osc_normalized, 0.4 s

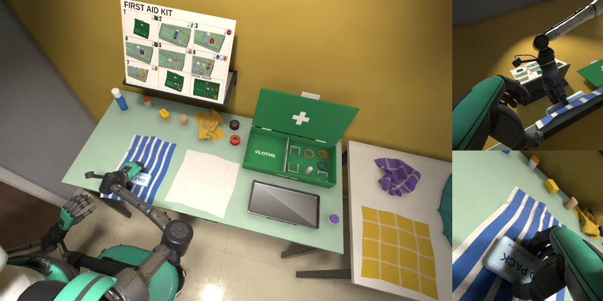R 500 6 25, 3 0 -100, 100 0 3, 55, tips 15 9 125, 20 78 125, 4 78 125, -12 78 122, -28 88 110. L 331 131 12, 85 -46 -25, -22 12 -97, 57, tips 15 -11 125, 21 -82 126, 4 -83 125, -13 -83 122, -28 -86 109. Base. Camera 195 -456 1019, 48 7 -87, 23 -97 5

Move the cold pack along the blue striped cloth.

[-0.005, -0.005, -0.027, 0.001, 0.006, 0.000, 0.17, 0.000, 0.000, 0.000, 0.000, 0.000, 0.000, 0.000, 0.000, 0.000, 0.000, 0.000, 0.000, 0.000, 0.000, 0.000, 0.000, 0.000, 0.000, 0.000, 0.000, 0.000, -0.20, 0.000, 0.000, 0.000, 0.000, 0.000, 0.000, 0.000, 0.000, 0.000, 0.000, 0.000, 0.000, 0.000, 0.000, 0.000, 0.000, 0.000, 0.000]
